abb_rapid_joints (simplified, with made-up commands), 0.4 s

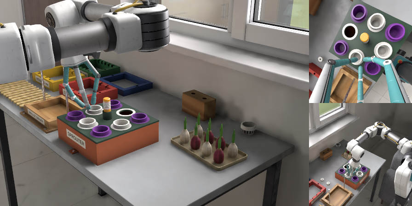R joints 101 16 -92 107 -98 91 89, 465 58 108, 21 -5 -98, -98 -2 -20, 23, tips 0 -17 200, 14 8 200, -18 10 200. Torso joints 253. Base. Camera -128 -1004 605, 59 72 -38, 78 -63 0
MoveAbsJ [101.5,16.4,-91.9,106.8,-98.4,91.3,89.3], v10, fine, tool0;
g_MoveTo 23.2;
Set_thumb [0.0,-16.9,199.6];
Set_index [14.3,8.0,199.7];
Set_middle [-17.9,10.4,199.6];
Set_torso [253.1];
Set_base [0.0,0.0,0.0];

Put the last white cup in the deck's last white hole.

MoveAbsJ [106.0,24.1,-87.9,104.0,-95.0,94.1,84.9], v300, fine, tool0;
g_MoveTo 21.1;
Set_index [14.7,8.1,199.8];
Set_middle [-14.8,8.3,199.5];
Set_base [0.1,0.1,0.0];
